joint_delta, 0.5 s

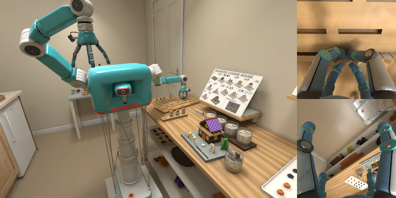R joints 131 62 -81 88 -48 110 151, 371 -195 531, 0 0 -100, 0 100 0, 126, tips 0 -73 123, 72 0 123, 0 72 123, -72 0 123. L joints -56 29 70 79 -117 91 -116, -206 706 34, 0 0 -100, 80 -61 0, 11, tips 0 12 122, 11 0 123, 0 -13 122, -12 0 122. Torso joints 467. Base. Camera 1098 -236 598, -87 36 -33, 40 92 -5

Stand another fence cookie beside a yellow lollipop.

R500501500500500500500500t500500500m500500500r500500500 L466512542541531553521489t500497498i493500496m500506497r505500497 B500500500
